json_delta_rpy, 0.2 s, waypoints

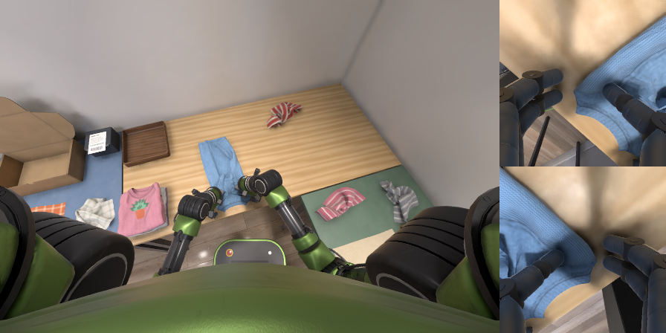R 361 6 18, 0 1 -100, -39 -92 -1, 39, tips 0 -28 145, 12 28 146, -12 28 146. L 311 143 19, 1 0 -100, 89 -45 1, 40, tips 0 29 146, 12 -28 147, -12 -28 147. Base. Head 0 63. Camera 93 0 829, 45 0 -89, 0 -100 0

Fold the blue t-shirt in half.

{"right": {"position": {"x": -0.2, "y": -0.3, "z": -4.0}, "rotation": {"roll": 0.0, "pitch": 0.1, "yaw": 0.3}, "thumb": {"thumb_x": 0.0, "thumb_y": 1.4, "thumb_z": 0.6}, "index": {"index_x": 0.0, "index_y": -2.0, "index_z": 0.0}, "middle": {"middle_x": 0.0, "middle_y": -2.1, "middle_z": 0.0}}, "left": {"position": {"x": 0.1, "y": 0.0, "z": -3.6}, "rotation": {"roll": 0.2, "pitch": 0.6, "yaw": -0.1}, "grip": 0.32, "thumb": {"thumb_x": 0.0, "thumb_y": -0.6, "thumb_z": 0.5}, "index": {"index_x": 0.0, "index_y": 2.4, "index_z": 0.0}, "middle": {"middle_x": 0.0, "middle_y": 2.5, "middle_z": 0.0}}, "head": {"pan": 0.4, "tilt": 0.0}}
